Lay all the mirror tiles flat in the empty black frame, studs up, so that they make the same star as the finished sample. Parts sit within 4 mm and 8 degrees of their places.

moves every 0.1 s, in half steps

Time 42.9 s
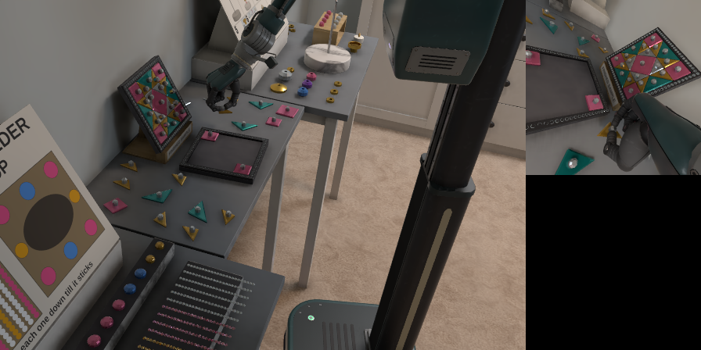C536 R487697584496600497413495451002t518534606i519557608m507545564r490541558l478541552e554588629

R507508396502558501500e478556481
R501508413500546500500
R501514448500528500500
R502514477502512501500
R502508495
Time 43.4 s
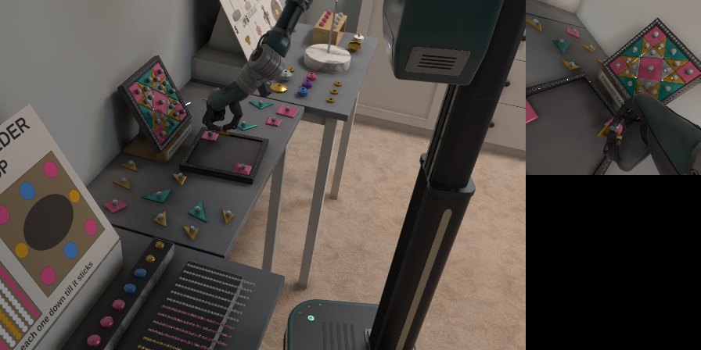C536 R488700565495600499401495483002t518534606i519557608m507545564r490542557l478541552e548599624

R503502499
hold
hold
R500514500500498500500
R500526500
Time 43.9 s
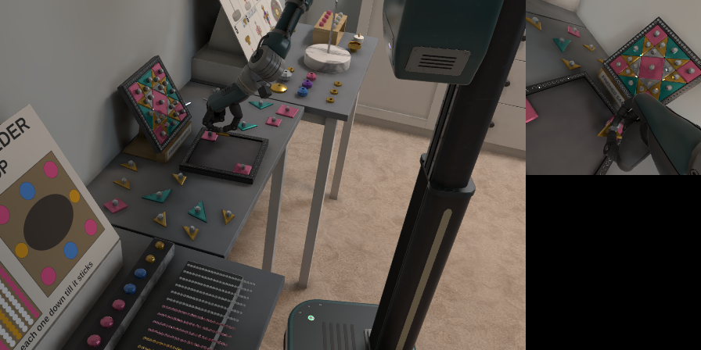C536 R488701565495600499402495483002t518534606i519557608m507545564r490542557l478541552e548600624

R503528499500498500500
R501520498
R500512500
R502506501
R502502501
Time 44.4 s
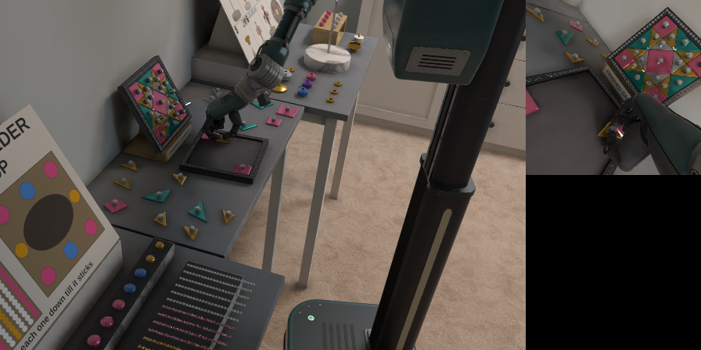C536 R488707566496600499402495482002t518534606i519557608m507545564r490542557l478541552e547603623

R502502501
hold
Rt499502499i501495497
hold
hold
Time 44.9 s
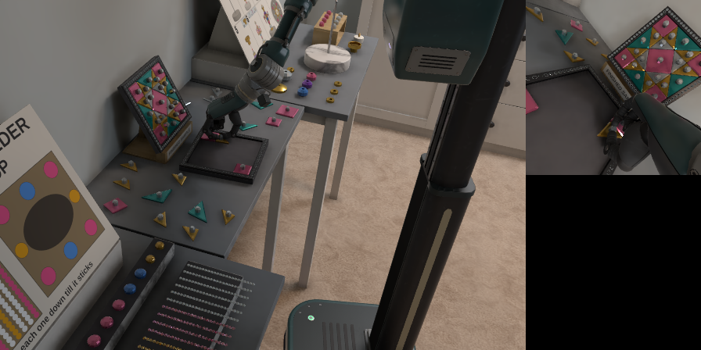C536 R488707566495600499402495482002t518534606i519556608m507545564r490542557l478541552e547603623

hold
Rt499501499i500496498
R501498498t500501500i500499499
Rt500499500i500501500
R501496498t500498500i500501500
Rt500498500i500502500
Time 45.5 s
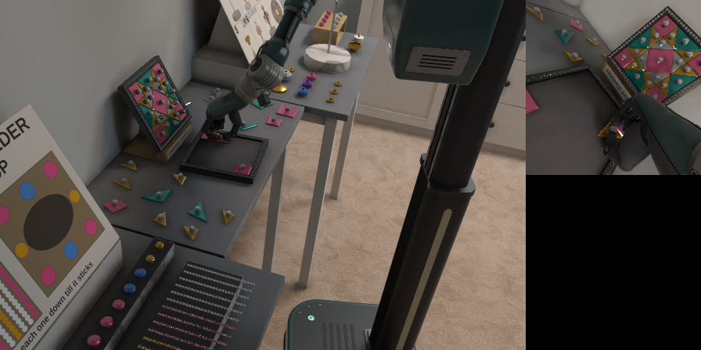C536 R488707566495600499402495482004t518532607i518558608m507545564r490542557l478541552e547603623

R501492498t500497500i500502500
R503478497t500494501i499507500m500500502r500500501l500500501
R501464494502500501500t500495500i499508500m500499505r500500502l500500503
R483460479508502501500t500498500m500499507r500499506l500499503
R461464461516504503500l501497504e447490477
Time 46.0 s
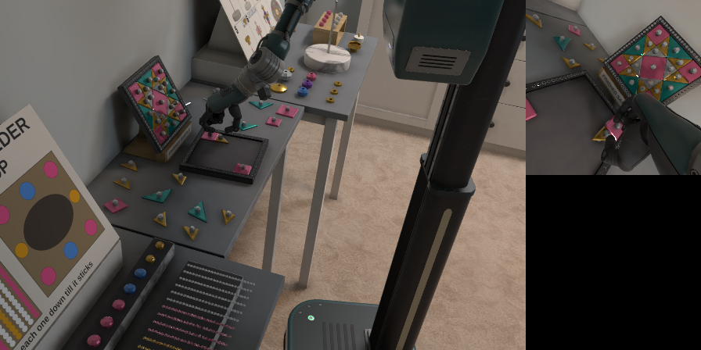C536 R487700565495600502402495483013t517526607i517566608m507544569r490541560l478541554e547600623

R442472428527506503500m500500504r500500504l501498503e407508444
R430480401535508505500m500500503r500500502l501499503e383524409
R426488386540508504500r500500502e375534377
R425492384541508505500e384534357
R420496388540510503500r500499501l500500501e402532345
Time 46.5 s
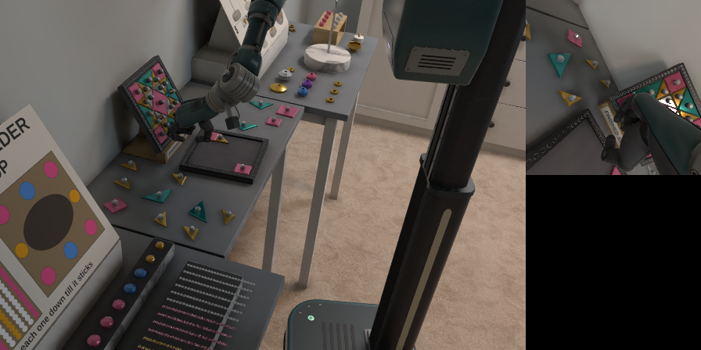C536 R468696542492595531401495488013t518527607i517567608m507543574r490541565l479538558e518606598

R412500402538510504500r500499501e425528344
R396504439527506503500l500501501e450518371
R384508480517502501500e472510409
R394514521e488508449
R419524539501500503500e499512473
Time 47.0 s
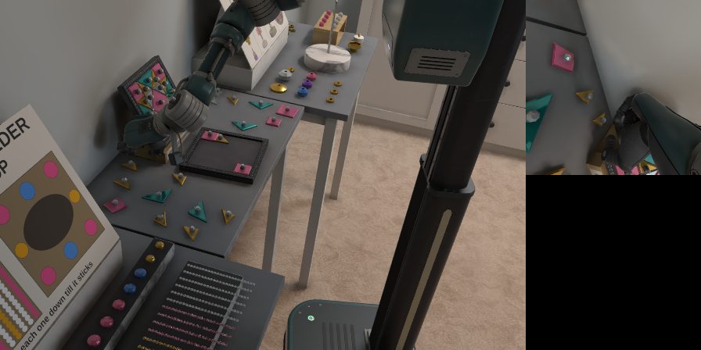C536 R441697530493586551400497492013t518527607i517567608m507544574r490540566l479539559e506610568

R455536533
R485544515
R499532502
hold
hold
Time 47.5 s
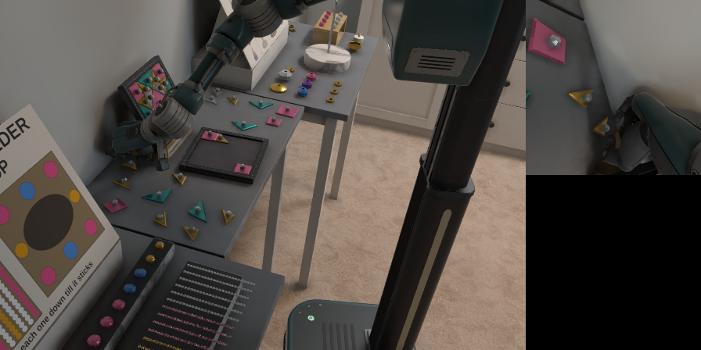C536 R435704535492586551400496492013t518527607i517567608m507544574r490540566l479539559e507615565

hold
hold
hold
R500512500t500505500i501494500
R500522500
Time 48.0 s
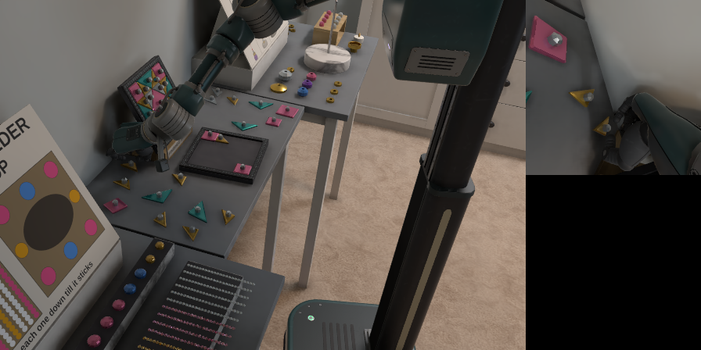C536 R435706535492586551400496492009t518529607i518564608m507544574r490540566l479539559e508615564

R501522498i501494500
R501510498i500494500
R501504498t500501500i500494500
R503502499t500502500i500494500
Rt500501500i500499500
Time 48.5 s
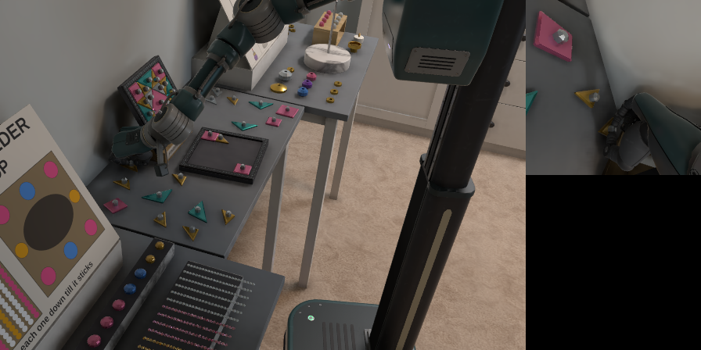C536 R434708535492586551400495492003t517532607i518557609m507543574r490540566l479539559e508617562

Rt501501498i501498498r500500499
Rt501503498i501497498m500500497r500500497l500500497
hold
Rt500503499i500496499m500500497r500500497
Rm500500497r500500497l501501498
hold
Rm500500497r500500497l501501498
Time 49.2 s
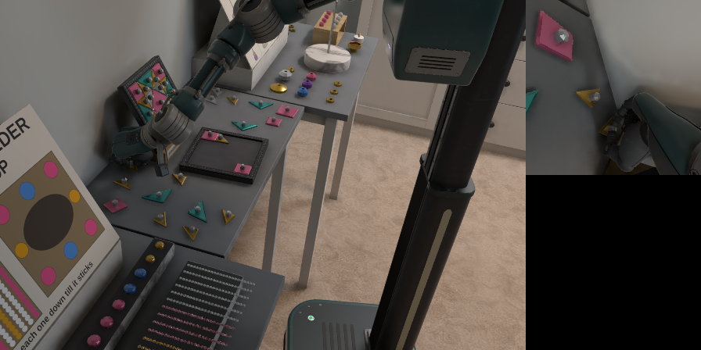C536 R434708535492586551400495492001t518534606i518557608m507544569r490540561l479540555e508617562

R503496499
R503472499i501495498m500500497r500501498l500500498
R505446498500502500500i501496498e486468522
R523440484500506500500t500500499i501497498r500502499e487464520
R549452469501512498500m500500501r500501500l500500501e491478509
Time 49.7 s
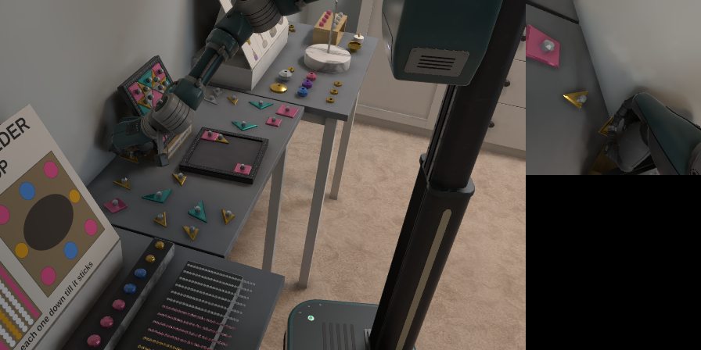C536 R436700534493586551400495494001t518534606i519557608m507544566r490541559l479540553e507612567

R586468459501518498500r500501501e498494504
R614478465503526499500t500502499e506506507
R632488493503530499500i500497499e513516521
R634492524501530498500t500503499i500496499l500500499e519516541
R624498555501530498500i500496498m500501499r499500499e526514560
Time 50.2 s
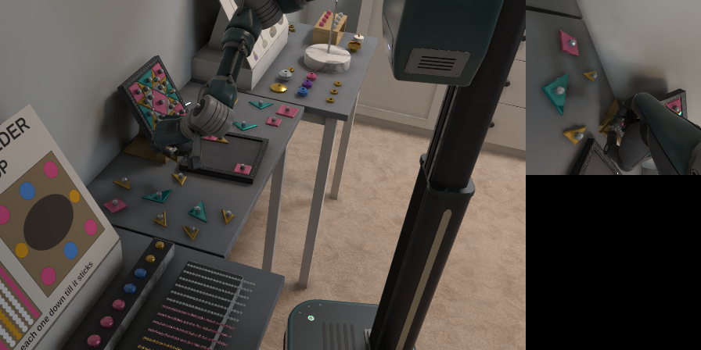C536 R465695530504586551401495515002t518534606i518557608m507544567r490542559l478541554e509613573

R611502580501530498500r499500498e533512569
R591508601503530499500m500501498l500501499e540506579
R566510612503530499500r500501499e542498582
R526512604501528498500e536494566
R492512582501522498500e523490543
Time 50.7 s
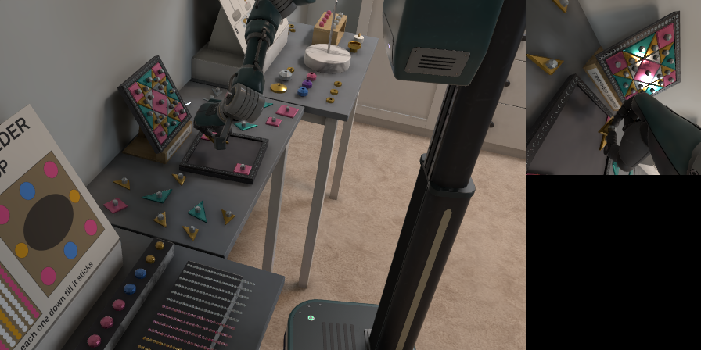C536 R485697556517586548408496540002t518534607i518556608m507545565r490542558l478541552e518614592

R482512547501512498500t500501499i500497499m500499501r500500501l501499501
R489512515m500499502r500499501
R497508501502502501500r500499502l501499502
Rm499500502
hold
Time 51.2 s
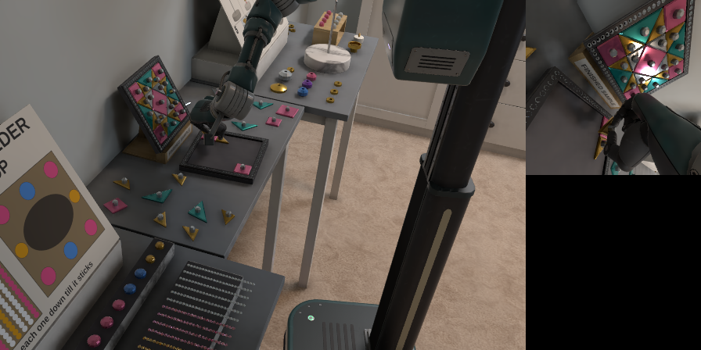C536 R482699562520585548411496545002t518534607i518557608m506544567r490542560l479540554e519613594

hold
R501512498500502500500
R500526500
R501528498
R503520499
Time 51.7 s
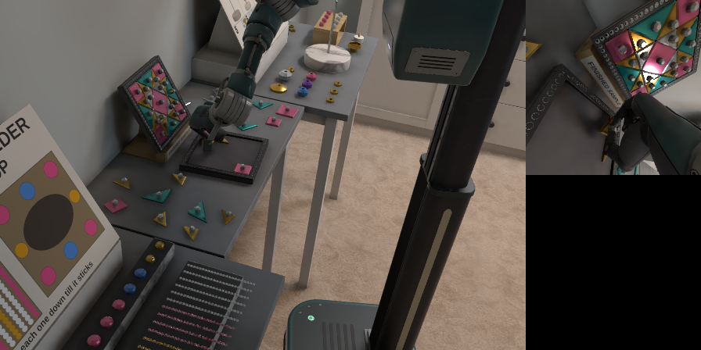C536 R482704562521585548411496546002t518534607i518557608m506544567r490542560l479540555e520616592

R502512501
R499506502
R500504500
R501502498
hold
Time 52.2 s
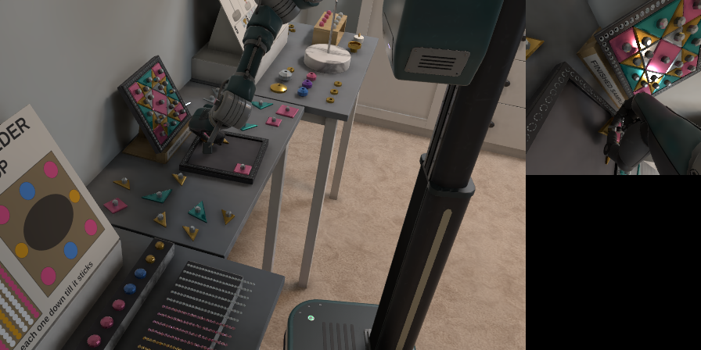C536 R482705563521585548411496546002t518533606i518557608m506544567r490542560l479540555e520617592

hold
Ri500498499
R503498499t501500500i500499500
Rt500499500i500501500
Rt500498500i500502500
R501496498t500497501i500502500
R501492498t500496501i500503500
R501478498t500493501i499509499m500500502r500500502l500500502
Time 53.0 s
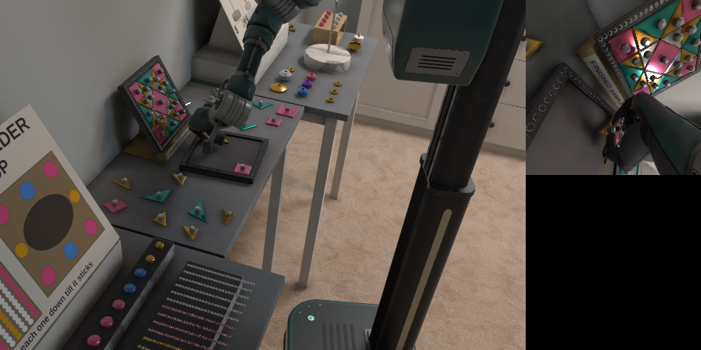C536 R482705563521585548411496546007t518530607i518560609m506544567r490542560l479540555e520617592

R504466502499498502500t500496500i499508499m500499504r500498503l500499503
R511462514497490503500t499499499m500500505r500498503e509468539
R521468531492476503500m500500504r500499503l500499502e525458561
R533476554487458505500l500500502e555446592
R544484570482446505500m500500502r500500502e588438613
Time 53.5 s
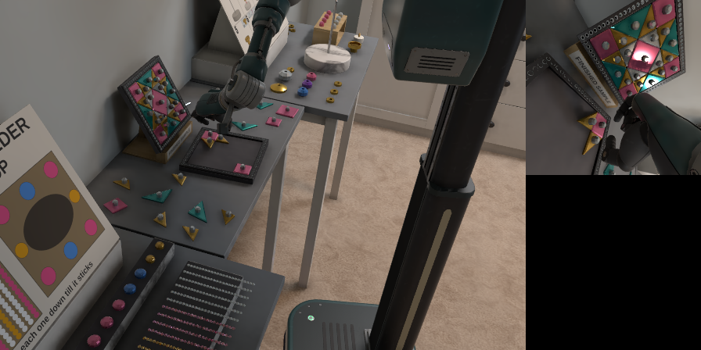C536 R485697569510588546405496530014t517527607i517568608m506544573r490540564l478539558e526608605

R549490576481440505500i500499500e611434615
R547492576479438504500r500500501
R548494574478436501500e649440588
R547496576478436499500
R547498577479436497500
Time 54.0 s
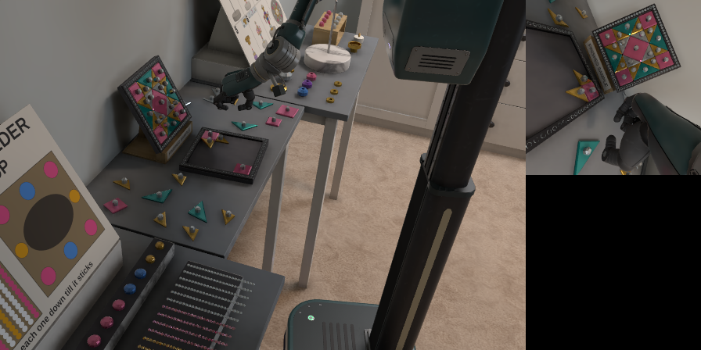C536 R496696589489595528403495476013t517527607i517567608m506543574r490540566l478539559e559591630

R545498572480438496500
R532500551487458494500
R518500528493478495500
R506498511496488498500
R507498510498490499500
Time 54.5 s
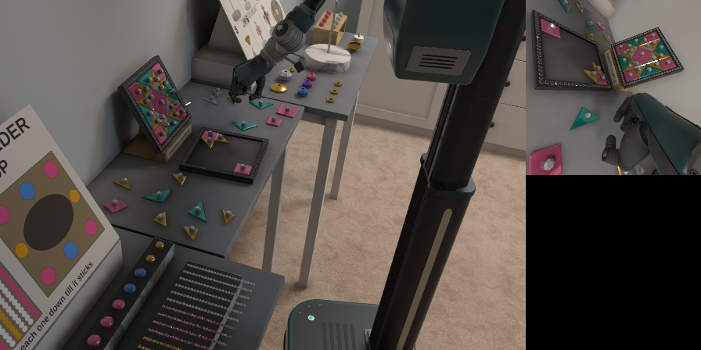C536 R503696600486598513416495446013t517527607i517567608m506543574r490540566l478539559e574586634

R507498510498490499500
R507498510496492498500
R509498510497492497500
R508498508499490497500
R504496506498490499500e516508498
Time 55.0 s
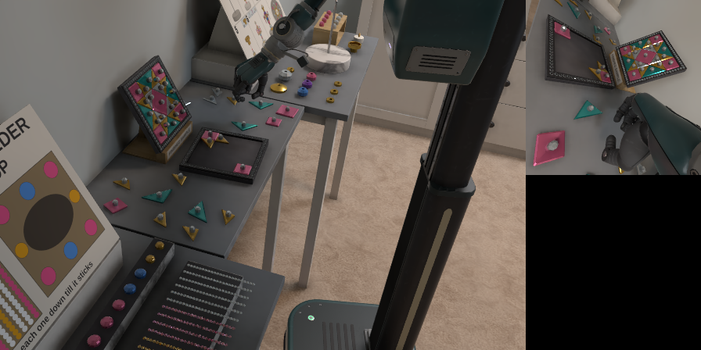C536 R505697603487599510421496439013t517527607i517567608m506543574r490540566l478539559e578586634

R505496509498490499500
R507496510498490499500
R504496511498492499500e510504498
R506498507496492498500e512508499
R516502523496478494500
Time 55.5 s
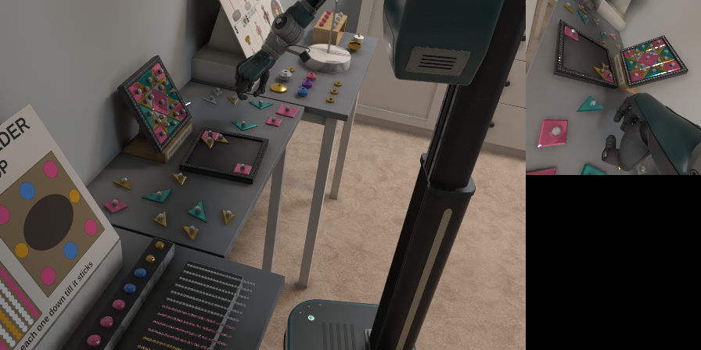C536 R507697606488599507426495433013t517527607i517567608m506543574r490540566l478539559e581587634

R528504550491458490500
R535508564490448489500
R537514560490450489500
R528526541493464490500
R514538517499482493500
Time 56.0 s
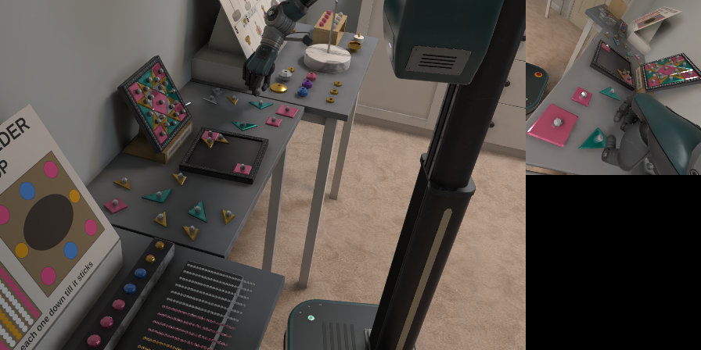C536 R515700620496600496456494410013t517527607i517567608m506543574r490540566l478539559e579594633

R505538502
R503520499
R503504499500500500500
hold
hold
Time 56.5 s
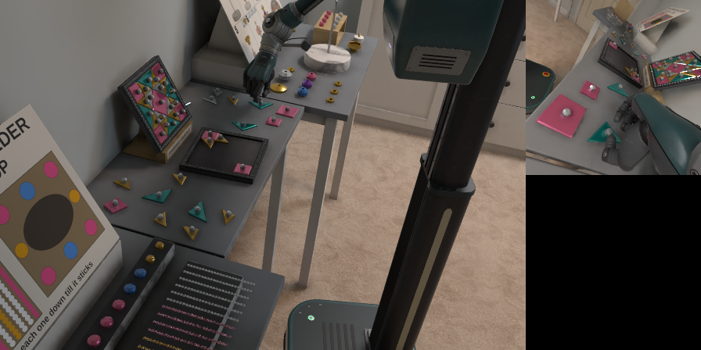C536 R516706620498600496459495409013t517527607i517567608m506543574r490540566l478539559e577598632

R501512498t501505500i501495500
R500522500
R501522498i500495500
R501512498i500495500
Rt500501500i500495500
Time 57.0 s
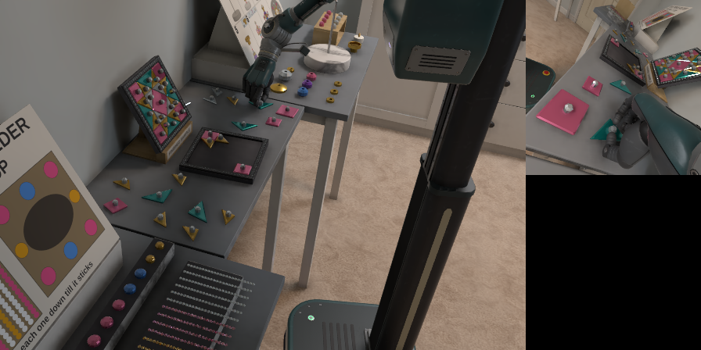C536 R516710620498600495459495409005t518532607i518561608m506543574r490540566l478539559e575602631

Rt500502500i501495500
Rt500503500i501495500
Ri500499500
Rt500501498i500498498m500500499
Rt500502497i500496497m500500497r500500497l501500498
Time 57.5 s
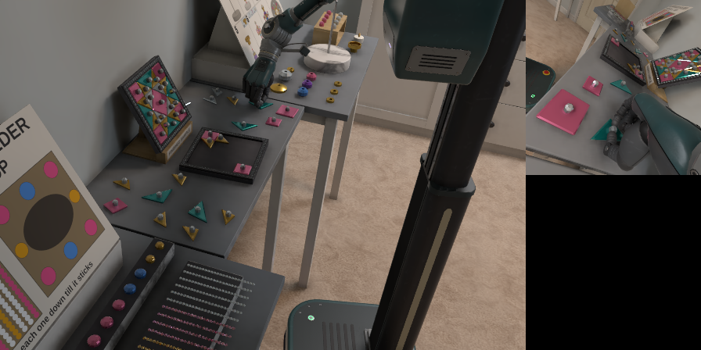C536 R516710620498600496459495409002t518533606i518557608m506544574r490540566l478539559e576602631

hold
Rt501503499i501496498m500500497r500500497l501501497
Rt500503499m500500497r500500497
Rm500500497l500500498
R503494499m500500497r500500497l500500498
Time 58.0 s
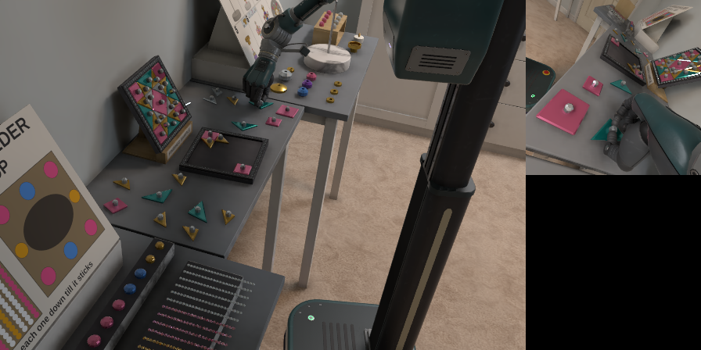C536 R516710620498600496459495409001t518534606i519557608m506544569r490540561l479540555e575602631

R503468499
R502444495500502500500m500500497r500501498l500501498
R499440478500512500500
R497452457500526500500
R494470434500544500500m500501499r500501499l500501499
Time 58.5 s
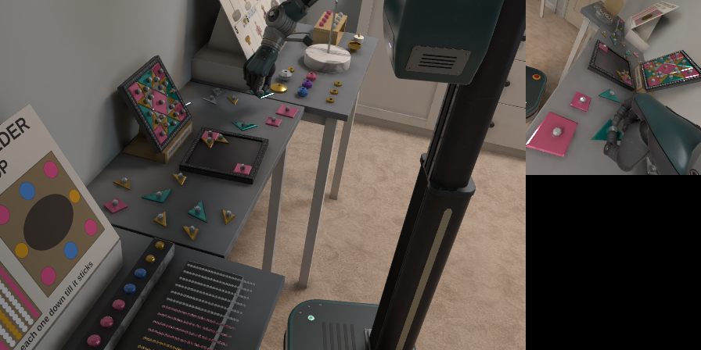C536 R515698615497600496447496415001t518534606i519557608m506544565r490541559l478541553e579591634

R494482419500556500500
R495490432498546499500
R498494455500530500500
R496496470500522500500
R498498471500520500500
